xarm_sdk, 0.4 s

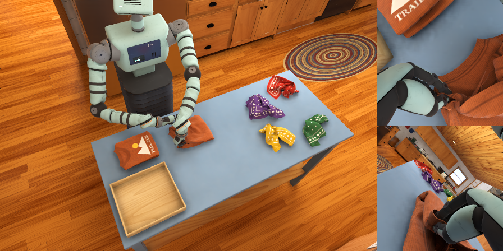R 434 35 886, 9 49 -87, 15 85 50, 0, tips 10 41 101, 17 42 104, 3 46 105. L 558 26 885, -10 57 -81, -14 80 58, 0, tips 14 -42 101, 22 -46 105, 3 -41 103. Base. Camera 1210 -296 2098, -50 27 -82, 43 90 3
right.set_servo_cartesian([434.3, 34.6, 886.0, 150.0, 0.0, 169.8])
right.set_gripper_position(0)
right.move_thumb(10.0, 40.6, 101.0)
right.move_index(17.4, 41.6, 103.7)
right.move_middle(3.3, 46.5, 104.8)
left.set_servo_cartesian([557.6, 26.3, 885.5, 144.4, 0.1, -170.4])
left.set_gripper_position(0)
left.move_thumb(14.2, -42.1, 101.0)
left.move_index(22.0, -46.2, 105.2)
left.move_middle(3.2, -40.9, 102.6)
base.move(0.0, 0.0, 0.0)

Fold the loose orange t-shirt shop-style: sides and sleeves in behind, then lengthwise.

right.set_servo_cartesian([433.0, 30.0, 883.1, 150.0, 0.0, 169.8])
right.move_thumb(15.8, 57.5, 91.6)
right.move_index(16.7, 28.6, 96.7)
right.move_middle(3.8, 38.8, 101.0)
left.set_servo_cartesian([561.4, 21.9, 882.7, 145.3, 2.3, -171.7])
left.move_thumb(15.9, -59.4, 90.9)
left.move_index(16.2, -30.1, 97.4)
left.move_middle(3.8, -36.6, 100.5)
